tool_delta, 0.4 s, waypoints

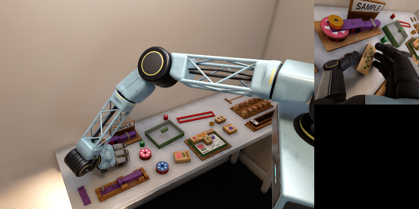R -191 880 805, 37 61 70, 90 -44 -9, 41, tips 0 -33 176, 30 31 178, 0 31 178, -30 31 178. Base. Camera 915, 0 59 81, 100 0 0

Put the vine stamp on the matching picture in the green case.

R498500501500500499471t500510501i500488500m500487500r500487500 B500500500
